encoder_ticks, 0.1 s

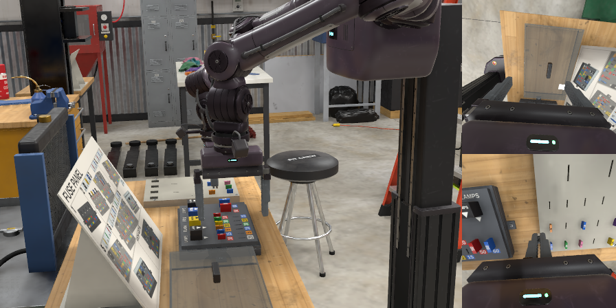R joints 60 51 -91 98 -68 -22 140, 411 -229 49, 0 0 -100, -12 -99 0, 4. L joints 102 55 -124 97 -65 4 35, 476 314 163, 0 0 -100, 99 -12 0, 110. Torso joints 939. Base. Camera 697 1354 565, -20 -94 -26, -98 22 -3
2731,2627,1014,3165,1279,1799,3639,4,3210,2670,635,3156,1308,2090,2444,110,939,0,0,2048

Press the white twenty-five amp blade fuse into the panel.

2755,2543,1002,3167,1240,1787,3732,0,3211,2671,635,3158,1307,2090,2445,110,938,0,0,2048
